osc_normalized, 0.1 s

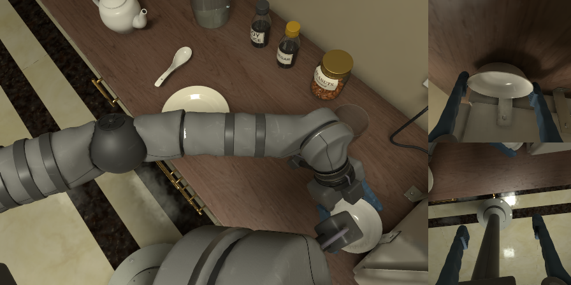R 390 -144 289, 0 0 -100, 0 -100 0, 124. L 627 -223 36, -3 -61 -79, 100 -5 0, 117. Camera 406 -124 705, 19 33 -92, 74 -67 -9

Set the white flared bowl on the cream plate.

[0.000, 0.000, 0.000, 0.000, 0.000, 0.000, -1.00, -0.001, 0.062, 0.061, 0.000, 0.000, 0.000, -0.76]
